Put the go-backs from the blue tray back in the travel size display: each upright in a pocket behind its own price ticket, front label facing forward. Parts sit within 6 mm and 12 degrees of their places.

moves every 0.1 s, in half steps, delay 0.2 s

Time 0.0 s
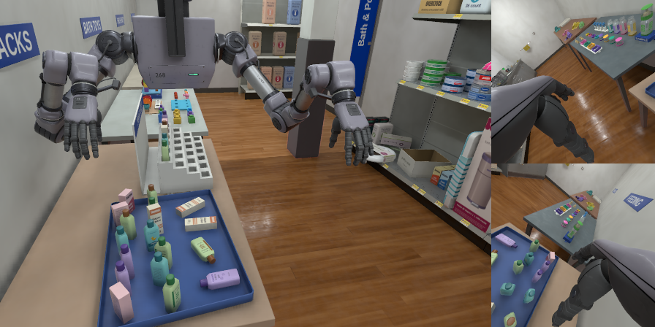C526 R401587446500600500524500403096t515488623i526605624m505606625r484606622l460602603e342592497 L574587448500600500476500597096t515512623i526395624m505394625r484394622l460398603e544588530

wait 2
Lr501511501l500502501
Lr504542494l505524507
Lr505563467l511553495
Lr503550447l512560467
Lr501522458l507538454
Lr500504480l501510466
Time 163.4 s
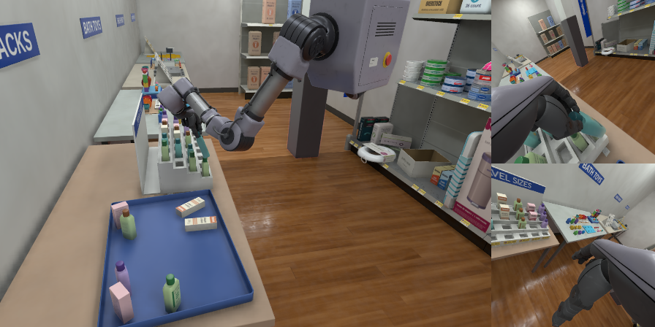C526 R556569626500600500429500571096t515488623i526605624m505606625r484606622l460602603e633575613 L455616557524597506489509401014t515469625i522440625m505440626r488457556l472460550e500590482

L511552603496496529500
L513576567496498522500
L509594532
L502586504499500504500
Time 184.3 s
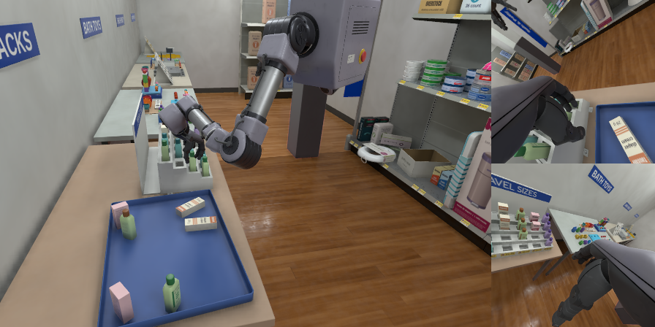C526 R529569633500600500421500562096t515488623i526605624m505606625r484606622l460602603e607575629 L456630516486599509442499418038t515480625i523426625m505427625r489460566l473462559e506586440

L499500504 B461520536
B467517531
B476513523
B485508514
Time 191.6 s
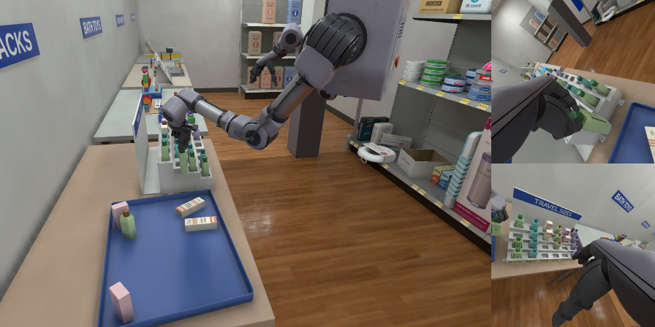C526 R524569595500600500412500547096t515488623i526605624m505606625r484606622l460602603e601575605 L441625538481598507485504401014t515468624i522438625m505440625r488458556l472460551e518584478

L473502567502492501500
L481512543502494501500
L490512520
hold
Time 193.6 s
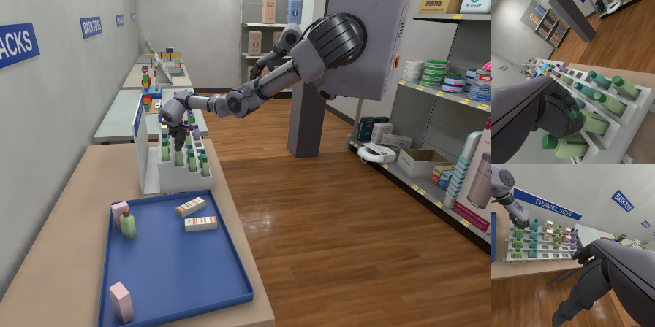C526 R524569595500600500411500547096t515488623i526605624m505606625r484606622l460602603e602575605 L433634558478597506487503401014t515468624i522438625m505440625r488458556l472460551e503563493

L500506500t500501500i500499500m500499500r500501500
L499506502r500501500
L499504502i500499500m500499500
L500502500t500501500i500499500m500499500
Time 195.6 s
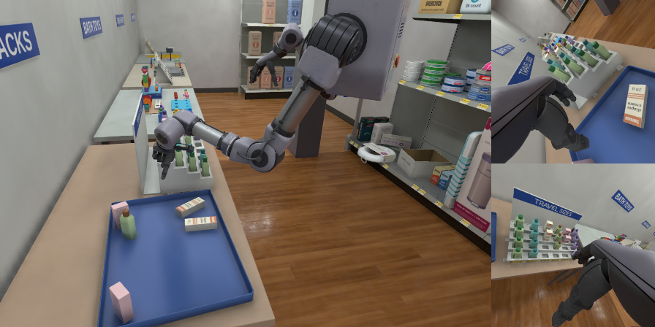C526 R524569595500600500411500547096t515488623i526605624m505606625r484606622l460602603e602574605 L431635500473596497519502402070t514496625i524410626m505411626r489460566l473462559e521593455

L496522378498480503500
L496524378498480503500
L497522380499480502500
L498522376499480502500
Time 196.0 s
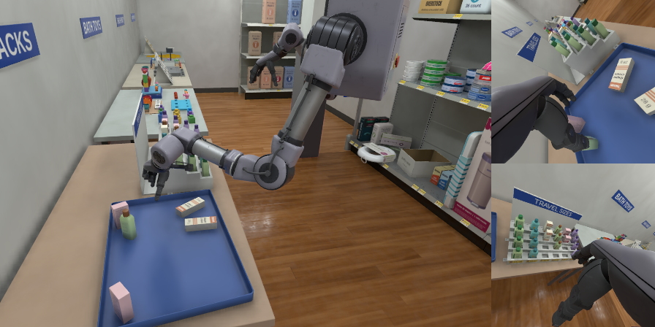C526 R524569595500600500411500547096t515488623i526605624m505606625r484606622l460602603e602574605 L431640472472596492534501406070t514496625i524410626m505411626r489460566l473462559e526594432

L498522379498480503500
L497524380498480503500
L496524378496480502500
L496522378496480502500
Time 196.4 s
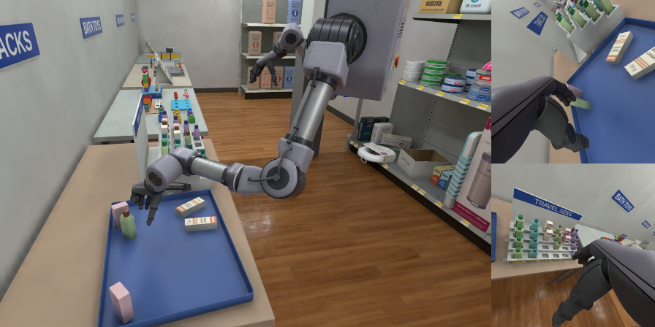C526 R524569595500600500411500547096t515488623i526605624m505606625r484606622l460602603e602574605 L430646441473595486550501413070t514496625i524410626m505411626r489460566l473462559e530587405

L498524376499480502500
L497522380499480502500
L497522380496480502500
L499520392496482502500
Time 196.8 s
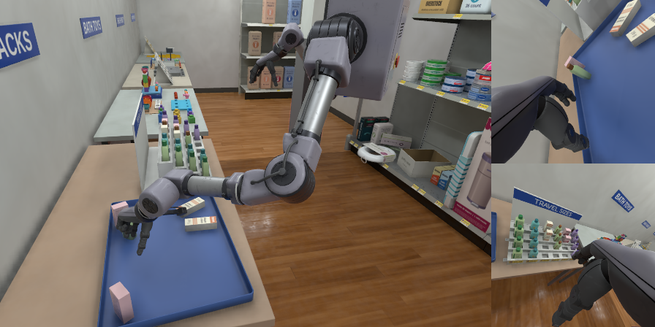C526 R524569595500600500411500547096t515488623i526605624m505606625r484606622l460602603e602574605 L429650417474595481561501421070t514496625i524410626m505411626r489460566l473462559e531580395

L499520404499484502500
L498524429499488502500
L497526453497492500500
L500516480
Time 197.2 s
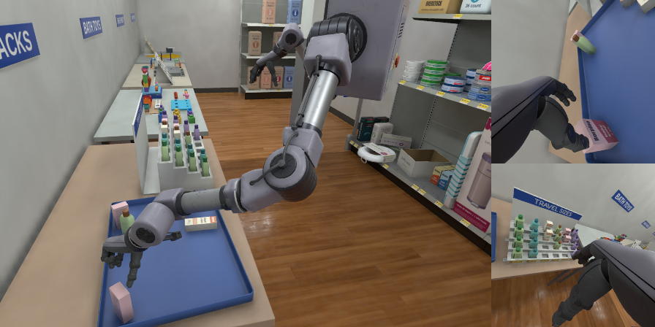C526 R524569595500600500411500547096t515488623i526605624m505606625r484606622l460602603e602575605 L428655393476594476571501430070t514496625i524410626m505411626r489460566l473462559e529573388

L499504494
hold
hold
L500516500500498500500i500501500m500502500
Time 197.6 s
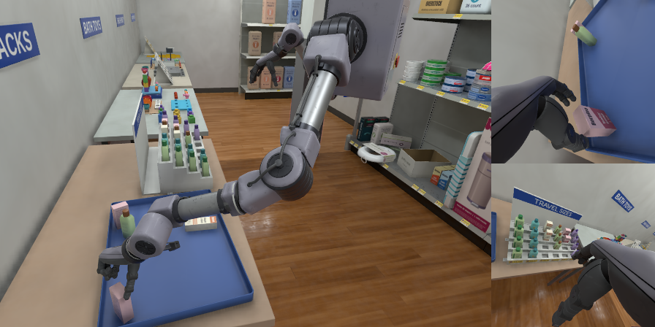C526 R524569595500600500411500547096t515488623i526605624m505606625r484606622l460602603e602575605 L428658390476594475572500431070t514496625i524410626m505411626r489460566l473462559e528574389

L500530500500496500500t501496500i500504500m500505500
L499530502500496500500
L500522500i500504500m500505500
L500512500t500497500i500504500m500505500
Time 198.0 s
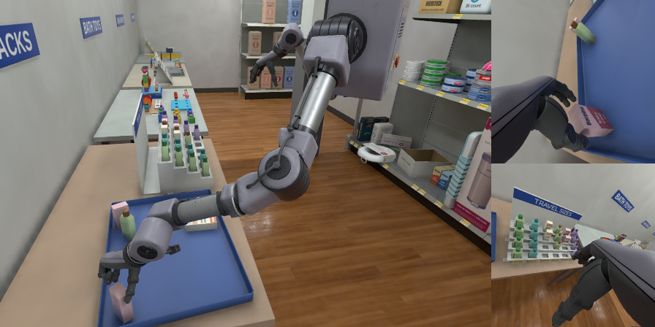C526 R524569595500600500411500547096t515488623i526605624m505606625r484606622l460602603e602575605 L428662390477594475574500432066t515494625i524413626m505414626r489460566l473462559e527576392

Lt500496500i500504500m500505500
Li500504500m500505500
Lt500496500i500505500m500506500
Lt500496500i500505500m500506500
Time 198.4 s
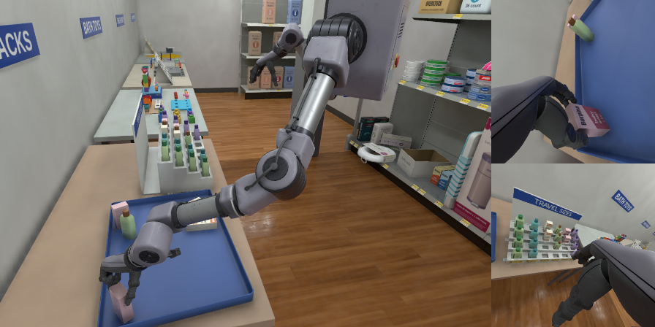C526 R524569595500600500411500547096t515488623i526605624m505606625r484606622l460602603e601575605 L428664390477594474574500433056t515490625i524418626m505420626r489460566l473462559e526578394

Lt500501500i500505500m500501500
Li499505500
Li499505500
Lt500498500i500501500m500502500
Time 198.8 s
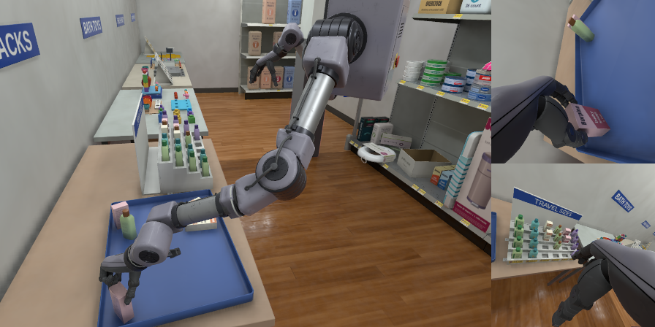C526 R524569595500600500411500547096t515488623i526605624m505606625r484606622l460602603e601575605 L428664390477594474574500433051t515490625i523423626m505423626r489460566l473462559e526578394

L500496500t500492500i500502500m500504499r500500499
L499480502t501488499i500503499m500506498r500500497l500500498
L500464507t501487499i500505499m500506498
L501452528i500506499r500500497l500500497
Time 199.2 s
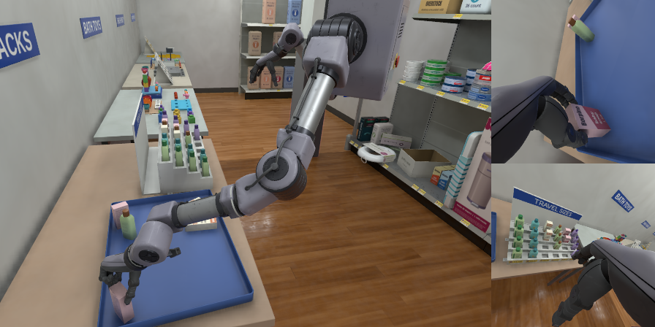C526 R524569595500600500411500547096t515488623i526605624m505606625r484606622l460602603e602575605 L428663390477594474574500433049t515489625i523425626m505425626r489460565l473463559e526577394

L503442552t500487499i499507499m500507499r500500497
L505436571503500500500l500500498
L503428582r500500497l500500498
L503422590501500498500
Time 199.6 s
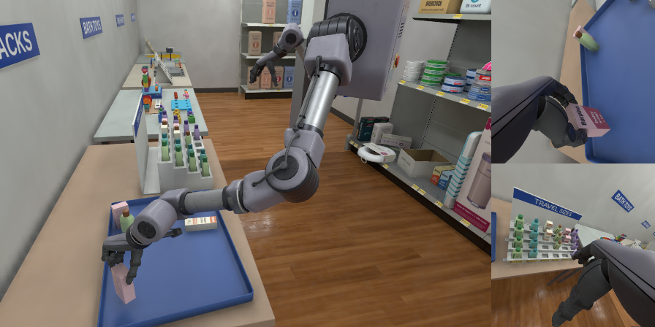C526 R524569595500600500411500547096t515488623i526605624m505606625r484606622l460602603e602575605 L429652398477594474574500433048t515488625i523425625m505425625r489460561l473462556e531575388

L505424591501498498500m500507498r500499497l500499498
L504424588
L505422591503500500500
L503424590504500498500t501487498r500499498l500499498
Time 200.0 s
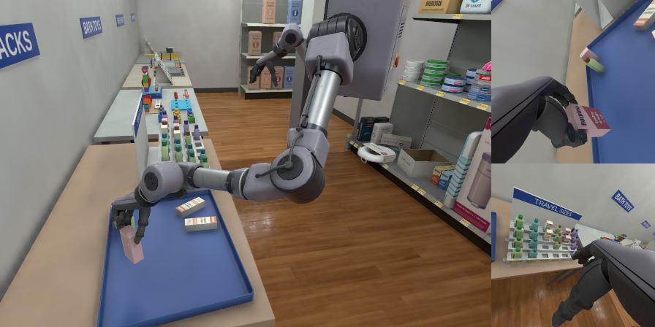C526 R524569595500600500411500547096t515488623i526605624m505606625r484606622l460602603e601575605 L430635418478594475575500433048t515488625i523425625m505425626r488459558l473462553e533574386

L503422592
L503422592
L504424588501500498500
L503428582
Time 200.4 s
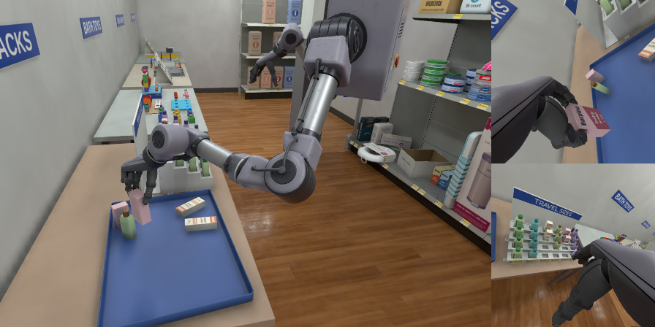C526 R524569595500600500412500547096t515488623i526605624m505606625r484606622l460602603e601575605 L431618438478595476575500433048t515488624i523425625m505425625r488458556l472461551e530579393

L503432577
L502444564501500498500
L502458551
L501478528
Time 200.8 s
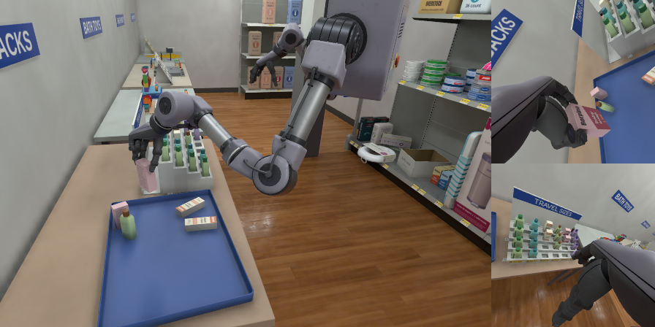C526 R524569595500600500412500547096t515488623i526605624m505606625r484606622l460602603e601575605 L432602456479595477575501434048t515488624i523425625m505425625r488458556l472461551e525588413

hold
hold
hold
L500500500
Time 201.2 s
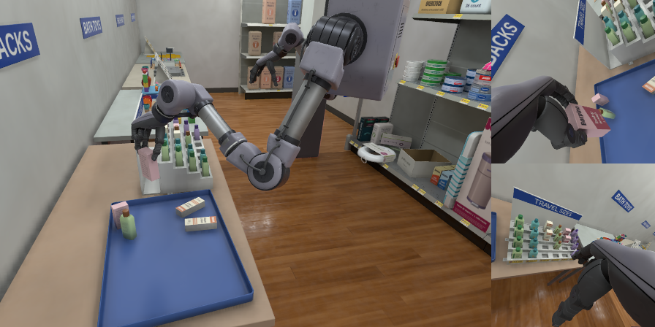C526 R524569595500600500411500547096t515488623i526605624m505606625r484606622l460602603e601575605 L432598461479595477575500434048t515488624i523425625m505425625r488458556l472461551e522591424

hold
Lt502487499r500499500l500499499 B502499497
B508496488
B516493475
B523489462
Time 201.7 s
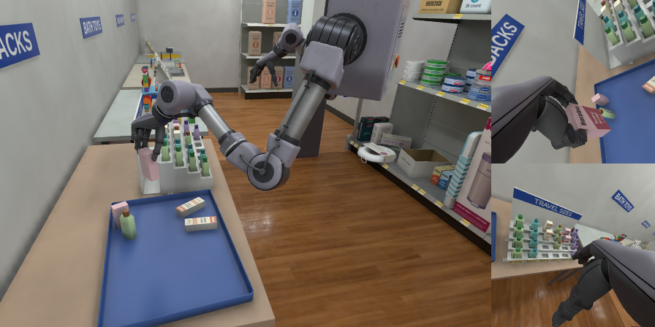C526 R524569596500600500412500547096t515488623i526605624m505606625r484606622l460602603e602575606 L432598463479595478574500433048t515488624i523425625m505425625r488457556l472460551e520591426

B530485450
B535482441
B540480434
B542479429
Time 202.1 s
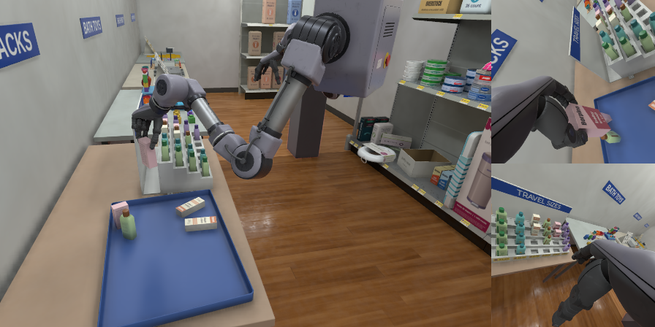C526 R530569610500600500417500556096t515488623i526605624m505606625r484606622l460602603e608575612 L424598487477595480567500426048t516488624i523425625m505426625r488457556l472460550e508591440

B544477426
B544477427
B542478429
B539480434
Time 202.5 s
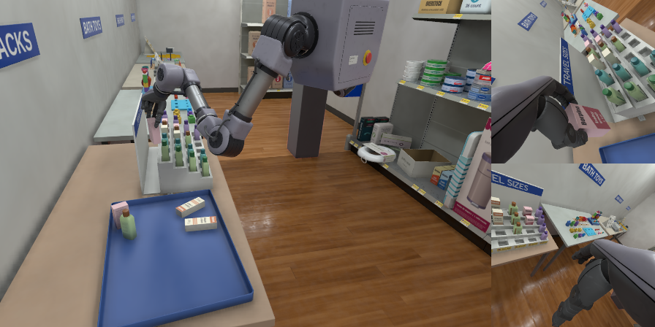C526 R546569638500600500431500573096t515488623i526605624m505606625r484606622l460602603e623574623 L416598541473595485549500413048t516488624i523425625m505426625r488457556l472460550e489591477

B536482439
B531485449
B523489461
B516492472
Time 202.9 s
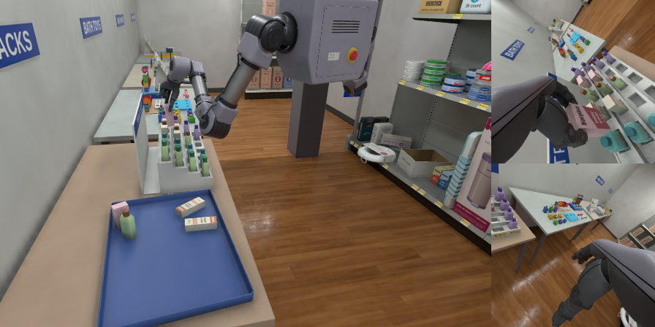C526 R567569661500600500448500585096t515488623i526605624m505606625r484606622l460602603e639574630 L419598593471595491530500405048t516488624i523425625m505426625r488457556l472460550e477591515

B509496485
hold
Lt500487499
hold
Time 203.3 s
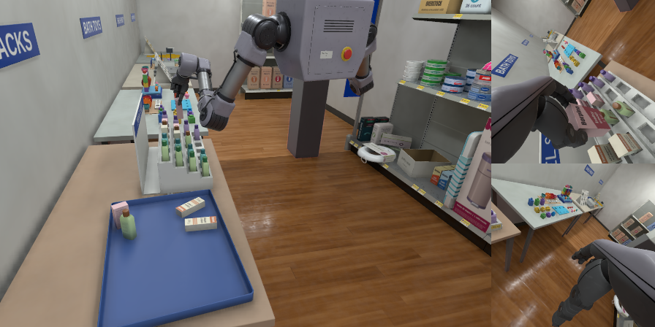C526 R577569670500600500456500590096t515488623i526605624m505606625r484606622l460602603e646574632 L424598615470595494522500402048t516488624i523425625m505426625r488457556l472460550e475591532

hold
hold
L500514517
L501532538
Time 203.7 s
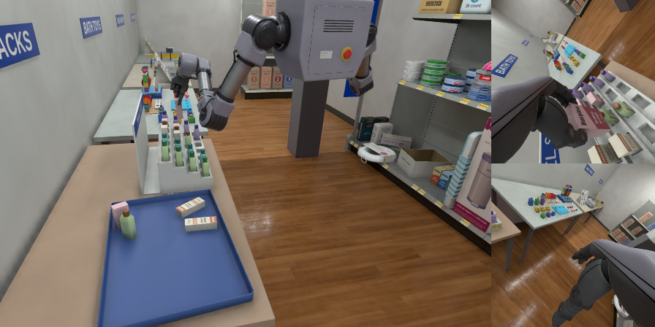C526 R577569669500600500455500589096t515488623i526605624m505606625r484606622l460602603e646575632 L424598614470595494522500402048t515488624i523425625m505426625r488457556l472460550e475591531

L504544555499498502500
L503554567
L504564578499498504500
L504572585
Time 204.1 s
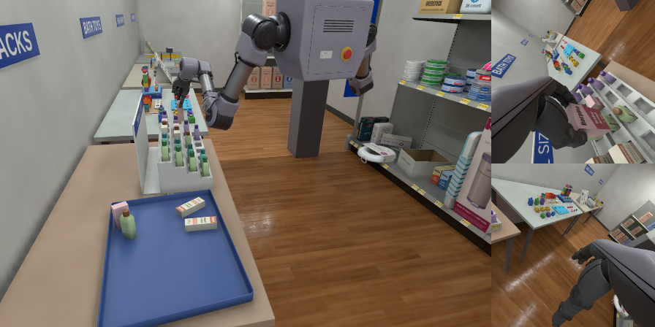C526 R577569669500600500455500589096t515488623i526605624m505606625r484606622l460602603e646575632 L424604621470595493522500403048t515488624i523425625m505426625r488457556l472460550e481593540

L505578584
L503582580499498504500
L503582562
L503576542502500504500
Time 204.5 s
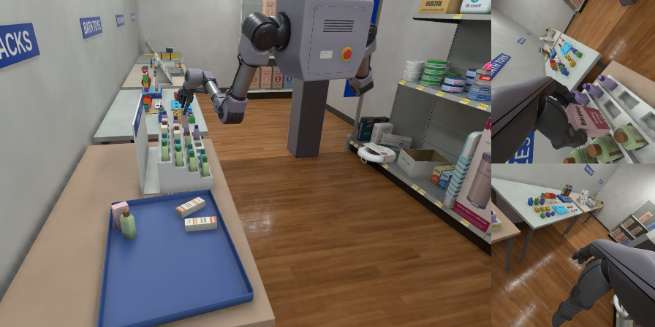C526 R577569669500600500455500590096t515488623i526605624m505606625r484606622l460602603e646575632 L425619639469595492523499403048t515488624i523425625m505426625r488457556l472460550e491592557

L499566522
L500552510
L500530503
hold
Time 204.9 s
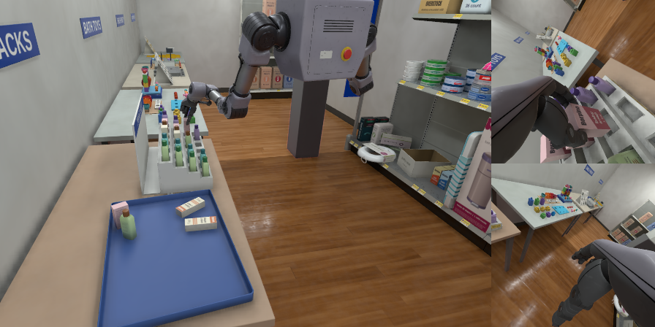C526 R577569669500600500455500589096t515488623i526605624m505606625r484606622l460602603e646575632 L426636649467594491524500403048t515488624i523425625m505426625r488457556l472460550e494590565

hold
hold
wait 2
L498500499
hold
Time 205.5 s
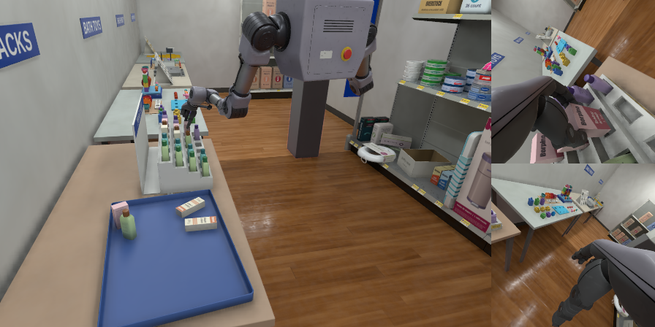C526 R577569669500600500455500589096t515488623i526605624m505606625r484606622l460602603e646575632 L426640649467594492524500403048t515488624i523425625m505426625r488457556l472460550e494590565

L498500499
hold
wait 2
L503502502
L505506504499500502500
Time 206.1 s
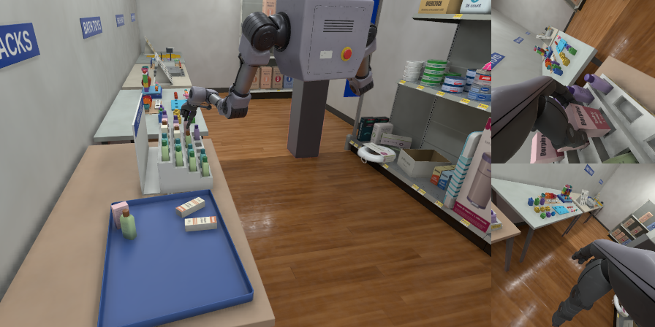C526 R577569669500600500455500589096t515488623i526605624m505606625r484606622l460602603e646575632 L425640649467594492524500403048t515488624i523425625m505426625r488457556l472460550e494590565

L502514504
L500526503
L500536500
L501538498
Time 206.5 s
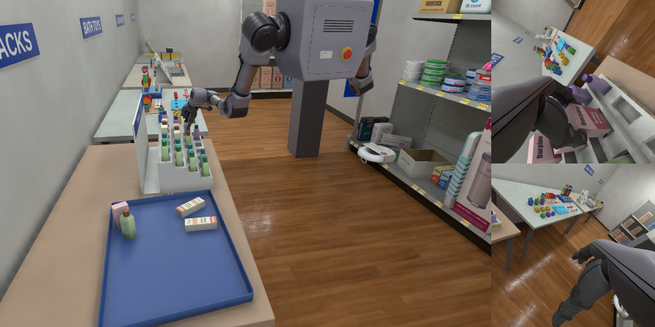C526 R577569669500600500455500589096t515488623i526605624m505606625r484606622l460602603e646575632 L426642650466594491524500403048t515488624i523425625m505426625r488457556l472460550e494590566

L500522500
L500508500
hold
hold
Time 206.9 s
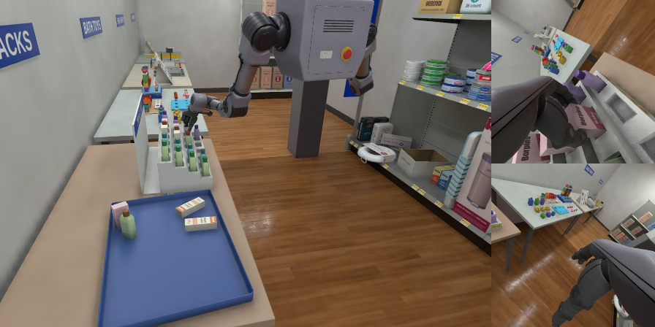C526 R577569669500600500455500589096t515488623i526605624m505606625r484606622l460602603e646575632 L426648650466594491524500403048t515488624i523425625m505426625r488457556l472460550e494589567

L500504500t500490499i500505499m500505499
L500506500t500497500i500502500m500502500
L500506500t500501500i500499500m500499500
hold
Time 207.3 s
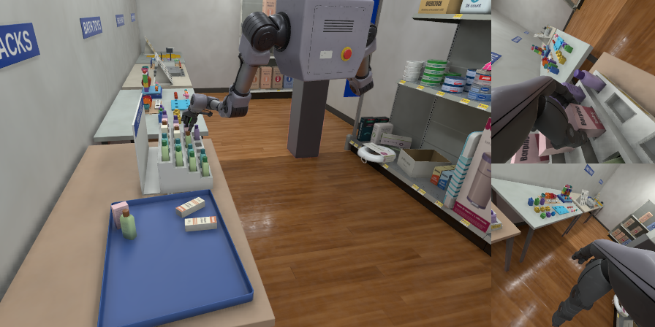C526 R577569669500600500455500589096t515488623i526605624m505606625r484606622l460602603e646575632 L426649650466594491524500403048t515489624i523425625m505425626r488457556l472460550e494589567

Li500499500m500499500
L500498500t500501500i500499500m500499500
L500484500t500503500i500497500m500497500
L502468497t500506500i501492500m500492500r500501503l500501503
L517456488500500497500t500504500i501492500m500492500r500501505l500501504
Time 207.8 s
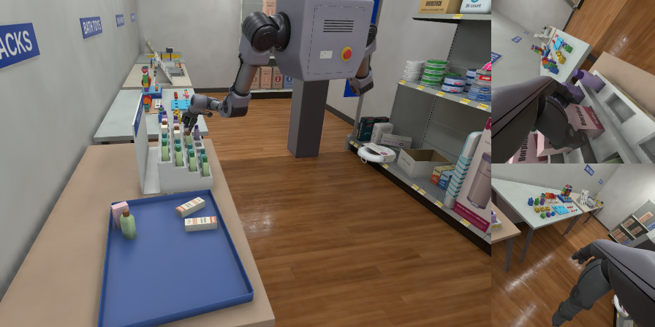C526 R577569669500600500455500589096t515488623i526605624m505606625r484606622l460602603e646575632 L426649650466594492524500403052t515490624i523424626m505424626r488457556l472460550e494589567

L538454476500498493500t500501500r500501505l500501505
L567470457503496490500t500498500r500501505l500501505
L587486440504494485500t500497500r500501505l500501504
L587496417504492481500t500497500r500501504l500501503
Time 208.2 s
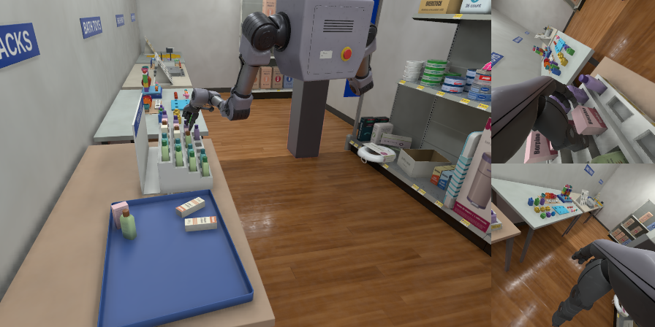C526 R577569669500600500455500589096t515488623i526605624m505606625r484606622l460602603e646575632 L430641647468594492525500403064t515495624i524416626m505416626r488458560l473461554e497592563

L569496404507490478500l500501502
L545496396507492478500r500501501
L523496395506492479500
L508498406504492481500
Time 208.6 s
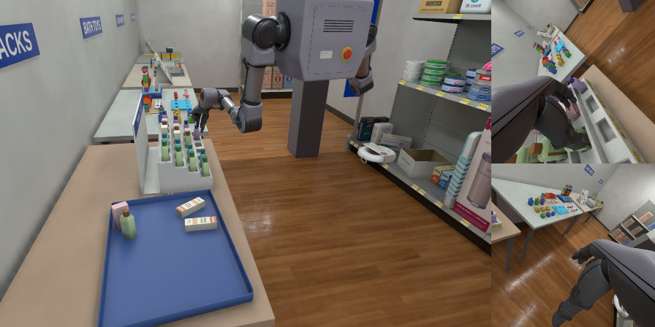C526 R577569669500600500455500589096t515488623i526605624m505606625r484606622l460602603e646575632 L449638628483598495531501405062t515492624i524415626m505415626r489459565l473462559e510600539

L501498426504494485500
L500498460502498491500
hold
hold
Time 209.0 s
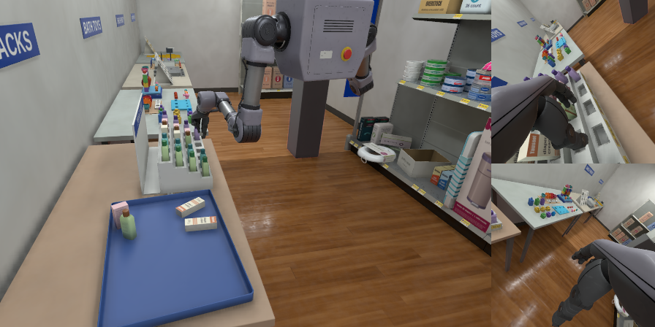C526 R577569669500600500455500589096t515488623i526605624m505606625r484606622l460602603e646574632 L451637609495600498535500406061t515492624i524415626m505415626r489460566l473463559e505600520

hold
B499500501
B497495510
B494486525
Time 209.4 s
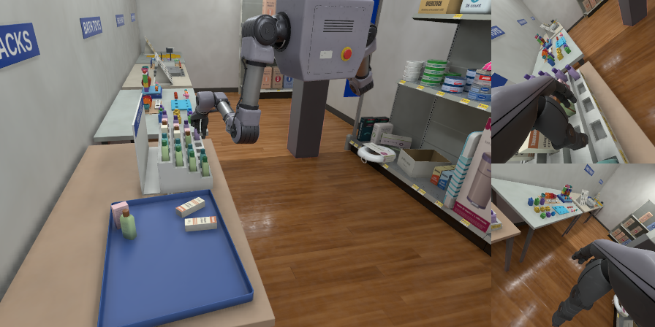C526 R577569669500600500455500589096t515488623i526605624m505606625r484606622l460602603e646575632 L451637609496600498535500406061t515492624i524415626m505415626r489460566l473463559e505600520

B491476541
B488470554
B487465563
B486463565
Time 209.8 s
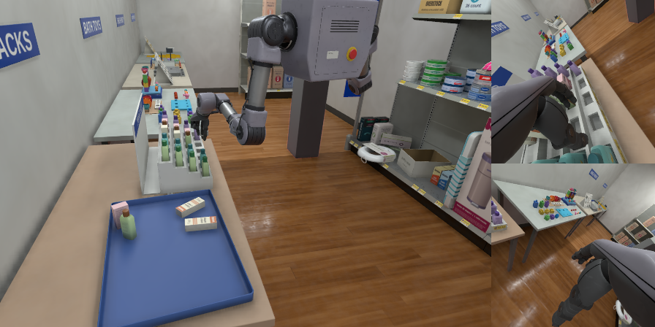C526 R573569670500600500447500585096t515488623i526605624m505606625r484606622l460602603e645575641 L454637599496600498543500410061t515492624i524415626m505415626r489460566l473463559e518600514

B487466560
L500500500 B489472550
B492479538
B495488522
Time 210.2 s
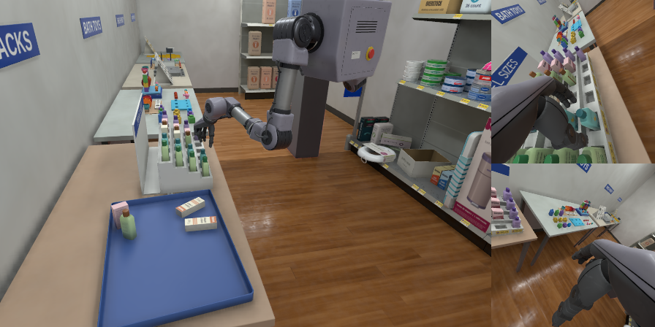C526 R567569671500600500434500575096t515488623i526605624m505606625r484606622l460602603e643575653 L461638580497600497558500419061t515492624i524415626m505415626r489460566l473463559e536600508

hold
hold
hold
hold
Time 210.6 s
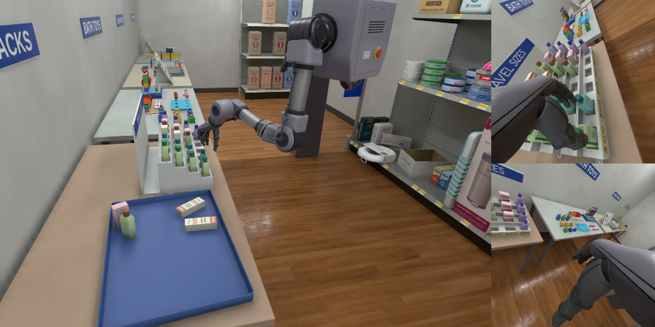C526 R564569671500600500428500570096t515488623i526605624m505606625r484606622l460602603e641575659 L465637572497600497564500423061t515492624i524415626m505415626r489460566l473463559e545600506

hold
L502488487501500498500
L504480471502498497500
L506502445505496494500
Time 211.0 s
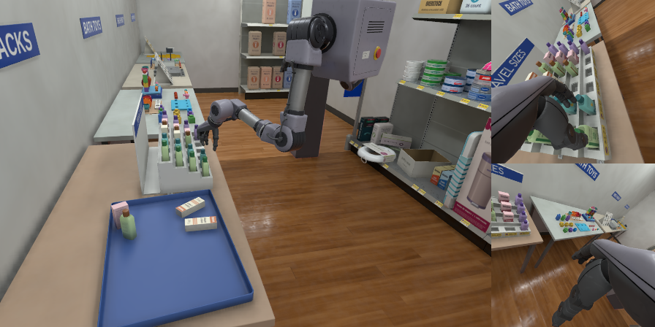C526 R564569671500600500428500570096t515488623i526605624m505606625r484606622l460602603e641575659 L465637572497600497564500423061t515492624i524415626m505415626r489460566l473463559e545600506

L509532422509496492500
L506550402510494490500
L500554393510494490500
L487554390511494488500
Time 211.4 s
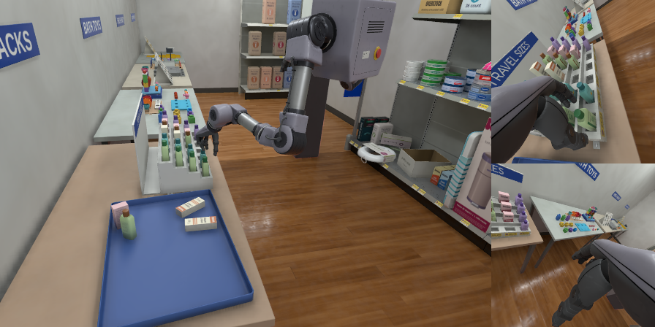C526 R564569670500600500428500570096t515488623i526605624m505606625r484606622l460602603e641574659 L467640558502600501566500425061t515492624i524415626m505415626r489460566l473463559e542595489

L473552390511494488500
L459550395510494490500
L451544401509496492500
L449538412508496493500
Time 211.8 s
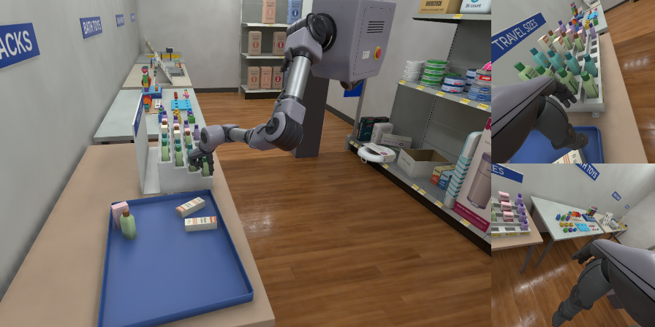C526 R564569670500600500428500570096t515488623i526605624m505606625r484606622l460602603e641574659 L463652534510599509569500428061t515492624i524415626m505415626r489460566l473463559e534579463

L449534422506496495500
L456532432505496494500
L459532437504496495500
L465536446504496495500
